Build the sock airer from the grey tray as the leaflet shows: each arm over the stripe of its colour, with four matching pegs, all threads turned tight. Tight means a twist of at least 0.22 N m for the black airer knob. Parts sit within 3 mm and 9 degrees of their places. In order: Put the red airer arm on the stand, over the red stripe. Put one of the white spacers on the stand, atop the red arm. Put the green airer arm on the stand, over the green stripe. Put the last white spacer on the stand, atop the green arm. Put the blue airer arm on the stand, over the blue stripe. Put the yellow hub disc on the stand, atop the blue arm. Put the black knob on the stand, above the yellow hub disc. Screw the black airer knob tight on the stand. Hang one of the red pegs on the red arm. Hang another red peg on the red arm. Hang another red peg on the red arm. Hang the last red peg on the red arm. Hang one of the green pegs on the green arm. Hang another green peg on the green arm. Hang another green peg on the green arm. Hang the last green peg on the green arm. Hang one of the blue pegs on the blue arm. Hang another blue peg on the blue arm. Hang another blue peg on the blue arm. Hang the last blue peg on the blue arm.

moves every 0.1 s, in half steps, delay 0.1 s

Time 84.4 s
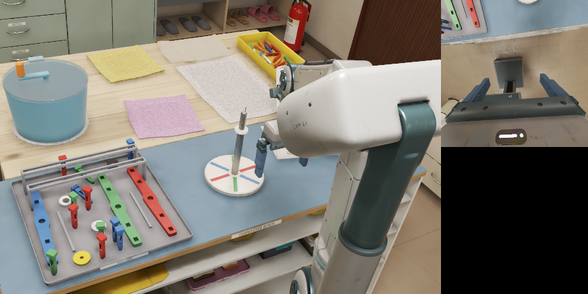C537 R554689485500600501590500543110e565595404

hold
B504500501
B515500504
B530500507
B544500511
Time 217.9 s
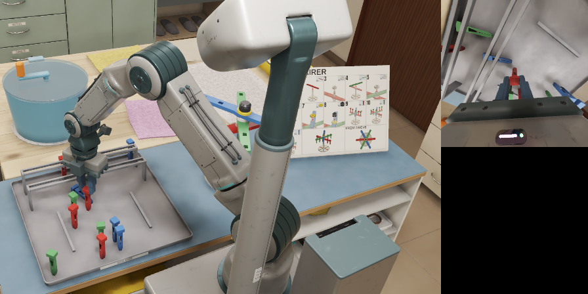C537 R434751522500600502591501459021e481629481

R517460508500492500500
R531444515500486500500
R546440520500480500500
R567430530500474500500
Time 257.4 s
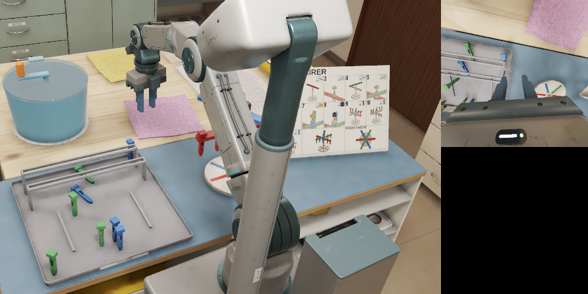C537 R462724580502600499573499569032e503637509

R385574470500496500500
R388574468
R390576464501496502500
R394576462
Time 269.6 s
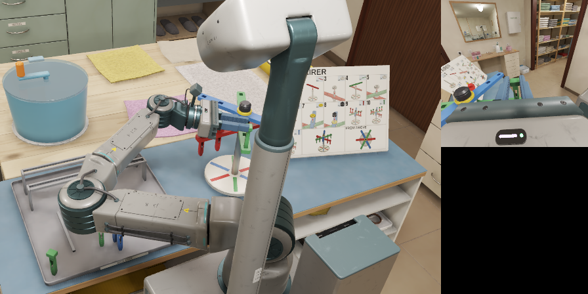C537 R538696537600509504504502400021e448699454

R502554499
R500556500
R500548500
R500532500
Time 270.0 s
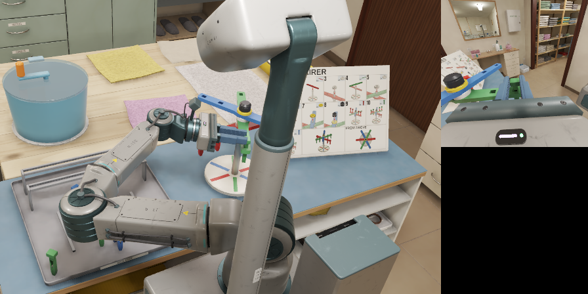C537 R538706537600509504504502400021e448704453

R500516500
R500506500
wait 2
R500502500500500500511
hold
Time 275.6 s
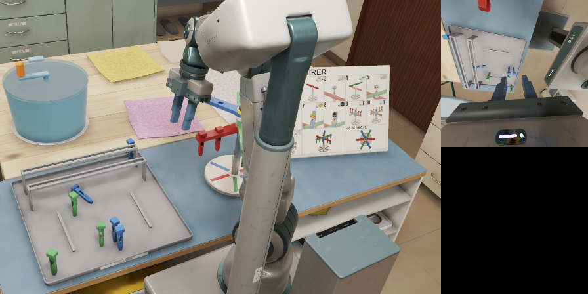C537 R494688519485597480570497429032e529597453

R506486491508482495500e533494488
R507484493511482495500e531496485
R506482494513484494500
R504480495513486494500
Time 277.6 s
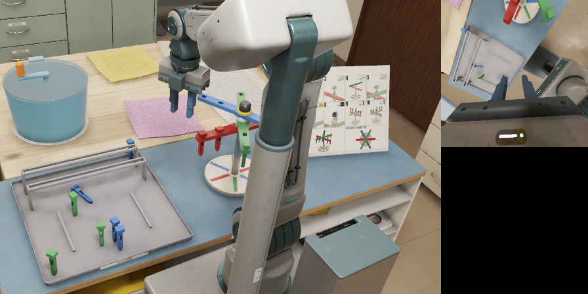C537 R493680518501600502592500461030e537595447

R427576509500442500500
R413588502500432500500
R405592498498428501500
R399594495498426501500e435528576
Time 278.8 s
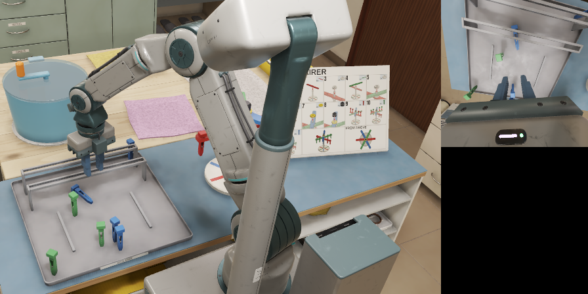C537 R437731517500600501570499572027e498617482

R449538495501496502500
R473518499
hold
R498500501
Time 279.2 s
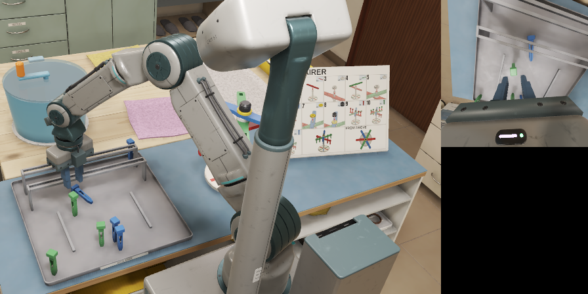C537 R426740516500600501566499575027e488626485

hold
hold
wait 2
R498516501498498501500
R497534499
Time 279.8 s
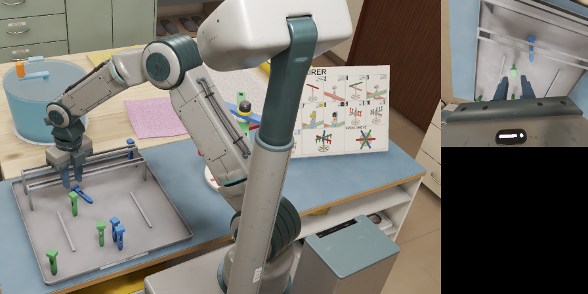C537 R426741516500600501566499575027e488626486

R498546501498498501500
R498542501
R500536500
R500526500
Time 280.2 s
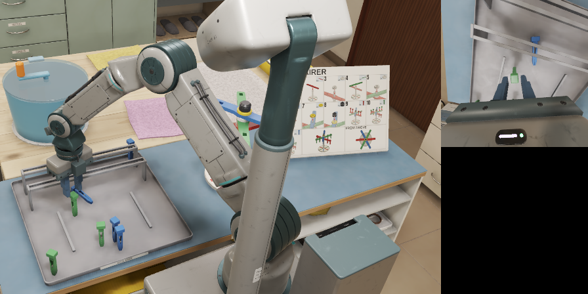C537 R425750516499600500565500576027e485631488

R500514500
R500504500
R500500500
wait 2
R500500500500500500473
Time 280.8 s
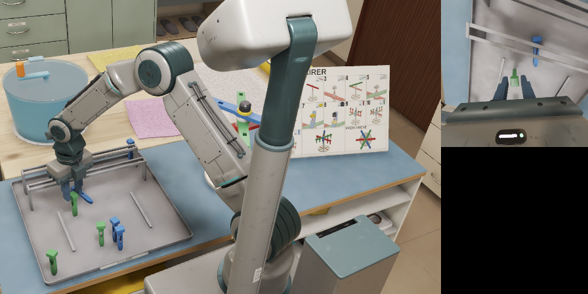C537 R425752516499600500565500576027e484632489

hold
hold
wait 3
R514484503500502500500
R532466508500504500500
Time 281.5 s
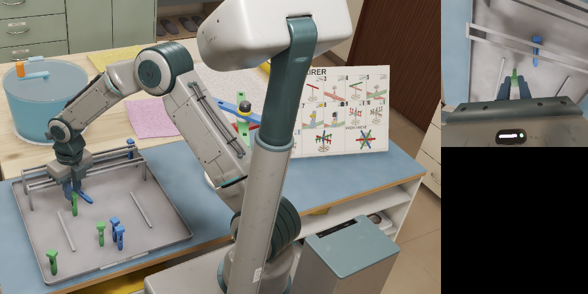C537 R425752516499600500565500576017e485631488

R556454516500510500500
R575450523500514500500
R595442529500520500500
R610432533500526500500
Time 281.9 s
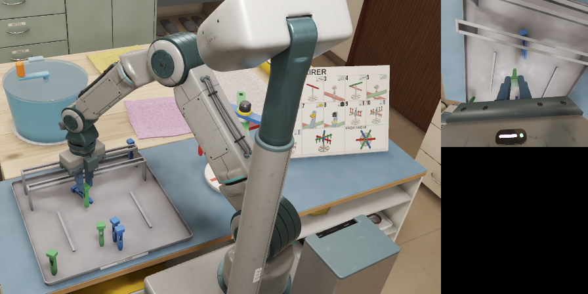C537 R438742519499600501571500571017e496621486

R617428536499530498500
R617428536501530497500
R617428536501530497500
R617428536499530498500
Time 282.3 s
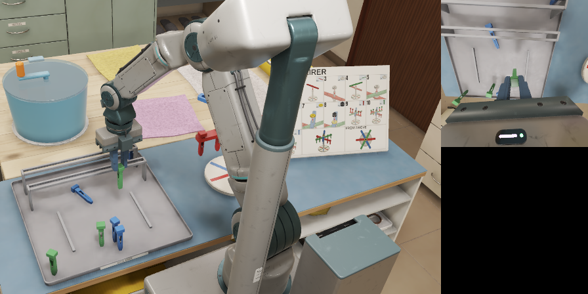C537 R461727527499600501584500554017e513609480

R617428536499530498500
R616430534500530500500
R616430534500530500500
R616432534500528500500
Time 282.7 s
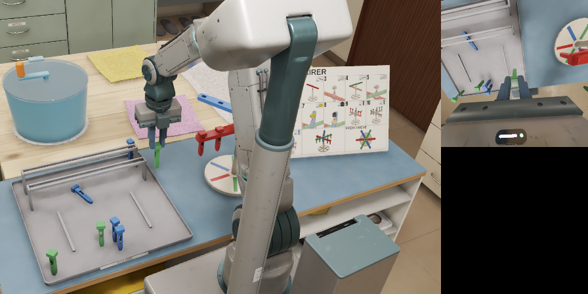C537 R486712534499600501594500535017e527601471

R618436538499528498500
R619440539499528498500
R622444540500526500500
R622450540500524500500
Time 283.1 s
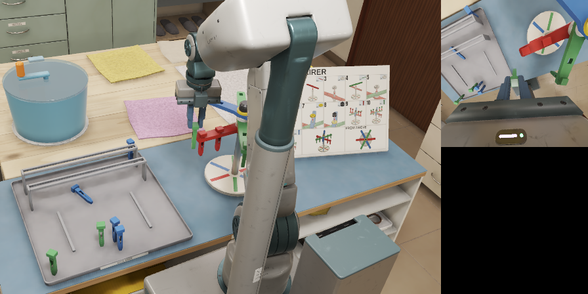C537 R507701540500600501598500518017e533599467

R616464539500520500500
R605478539500516500500
R584492533500512500500
R561502524
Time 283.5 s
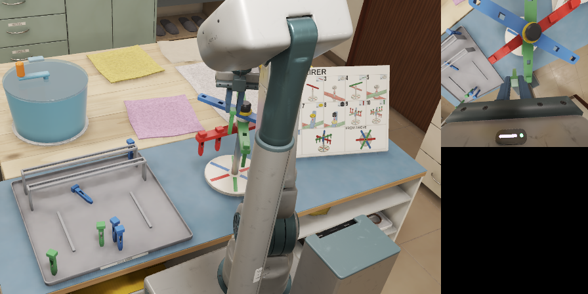C537 R533692549499600501600501502017e539599468

R532504512
hold
R501500502
hold
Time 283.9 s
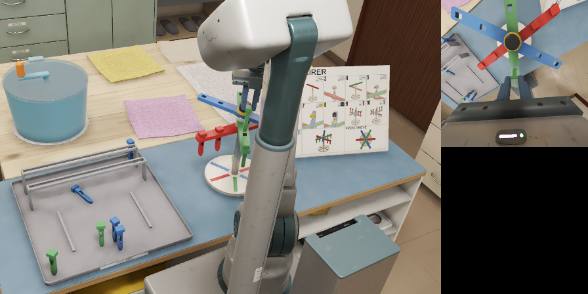C537 R539693552499600501600501501017e540600469

hold
hold
R499500498
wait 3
R502508499
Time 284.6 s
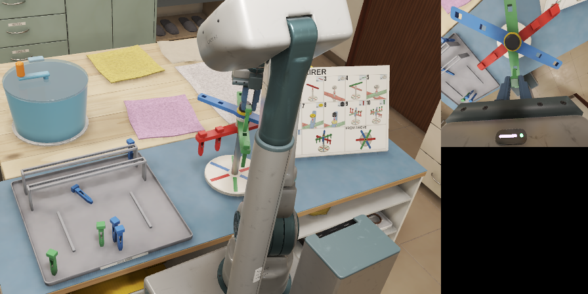C537 R539693552500600501600500501017e539600469

R503518501501500497500
R503520501
R500518500
R500516500
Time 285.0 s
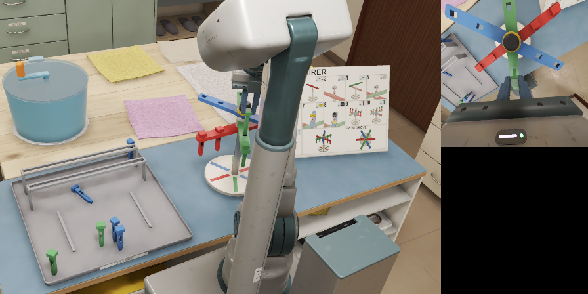C537 R540697552501600501600499501017e539600471

R500520500
R500532500
R500544500
R500554500
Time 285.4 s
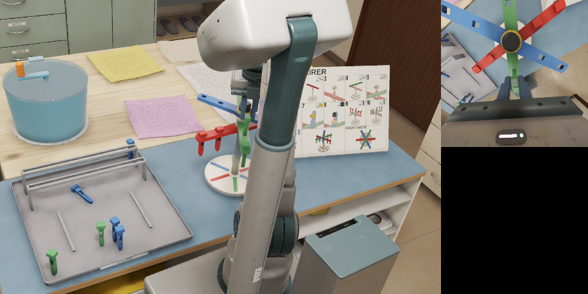C537 R540703552501600502600499501017e539601473

R500558500
R500548500
R500532500
R500516500
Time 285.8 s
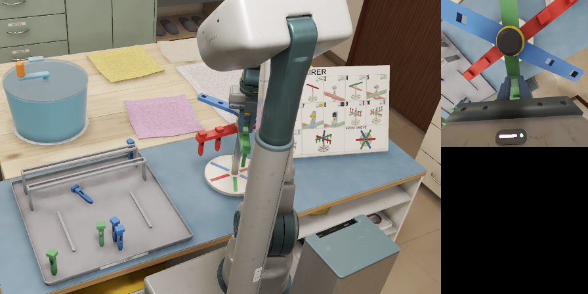C537 R540713552501600501600499501017e538603478

hold
hold
R500500500500500500511
hold
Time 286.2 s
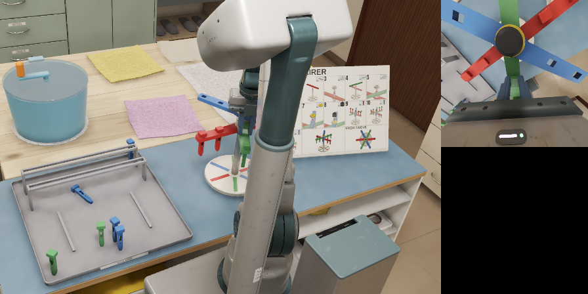C537 R540713552501600501600499501028e538603479

hold
R500500500
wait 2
R500482500
R500464500
R500456500
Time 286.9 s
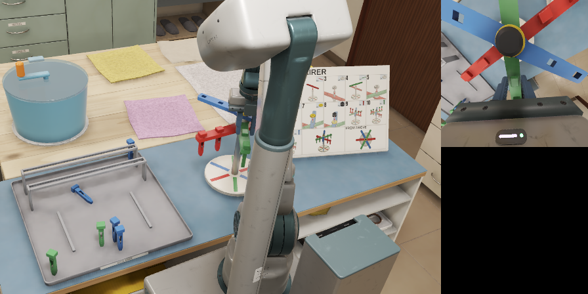C537 R540712552501600501600499501028e538603478

R498466497500498500500
R486480490500488500500
R470492479500478500500
R447506463500464500500
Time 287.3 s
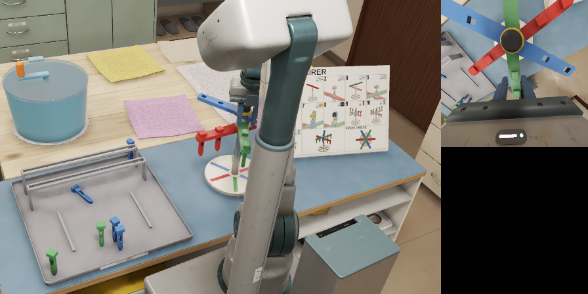C537 R538705550501600502600499506028e538601473

R428516452498454501500
R410524439498442501500
R399532430498434501500
R393538424500428500500
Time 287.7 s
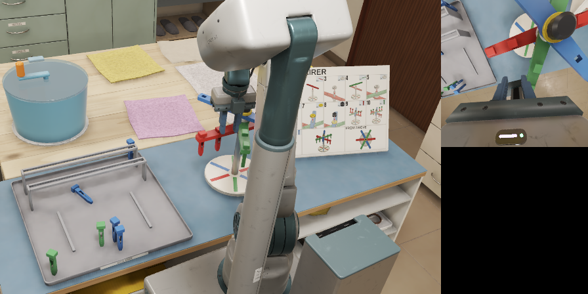C537 R522709540500600501592500540028e536599467

R391540425501428502500
R392542427501428502500
R392542427500430500500
R392544427500432500500
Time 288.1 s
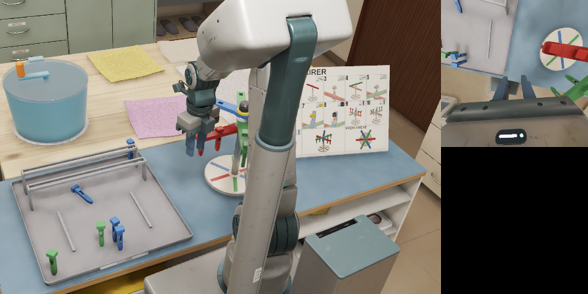C537 R500717524499600501560499580028e531599466

R394544429500432500500
R394544429500436500500e459516529
R394546429500440500500
R395546430501444502500
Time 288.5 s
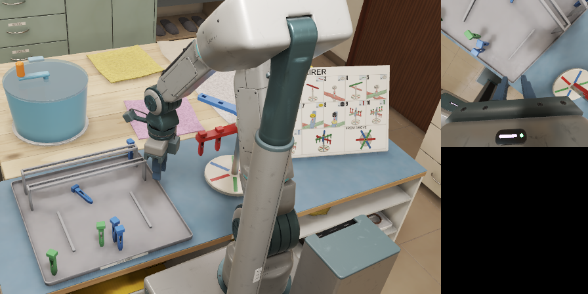C537 R480725511499600501521499598028e524601470

R396546429500448500500
R404542434500460500500
R415540443500470500500
R434532457501482502500
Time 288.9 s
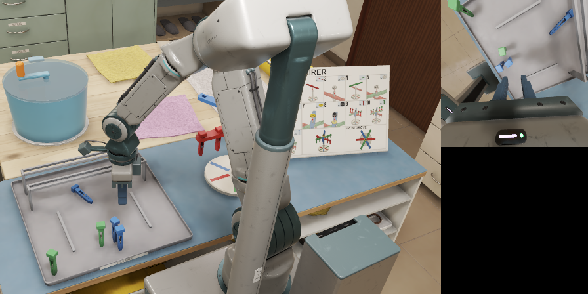C537 R457736495500600501483499599028e507609476

R454524470499492503500
R477512484
R491504494
R497500499500500500500
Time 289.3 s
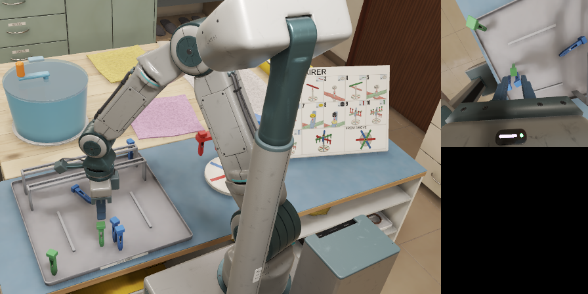C537 R448740490499600501477499597028e502612476

R500500500
hold
hold
hold
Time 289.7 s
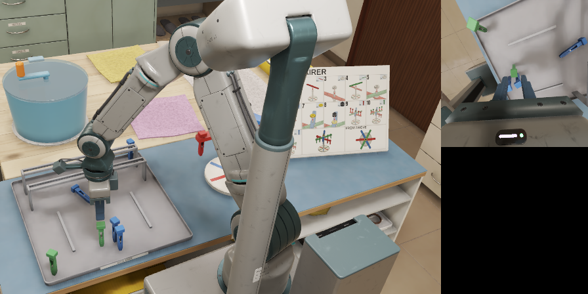C537 R448740490499600501477499597028e502612476

hold
R500516500
R500532500
R499542498
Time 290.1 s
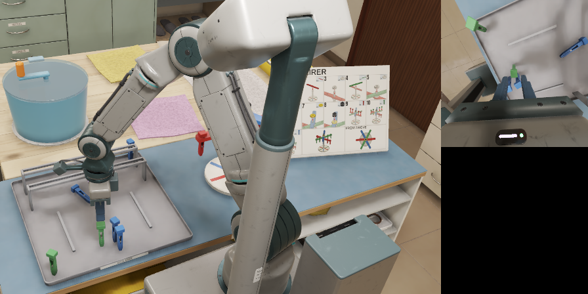C537 R448743490499600501477499597028e500613477

R499540498498500501500
R502534499
R501526502
R500514500
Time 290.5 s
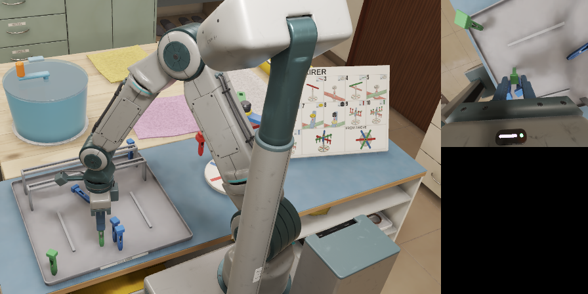C537 R448750490499600500477500597028e496616479

hold
hold
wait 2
R500500500500502500472
hold
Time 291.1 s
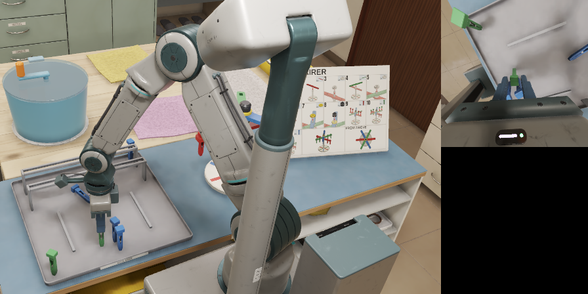C537 R448751489498600500477500597028e495617480

R500500500500500500500
hold
hold
hold
R499478503
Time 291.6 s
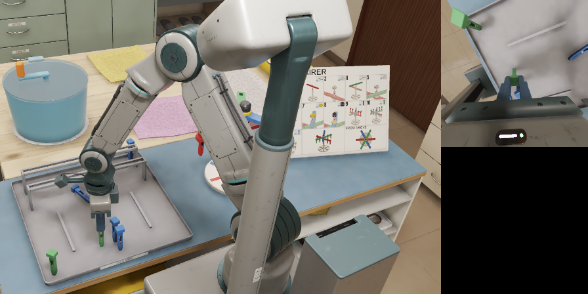C537 R448751489499600500477500597017e495617480

R499452506500502500500
R499418510500504500500
R500398514499506498500
R502394518501508497500
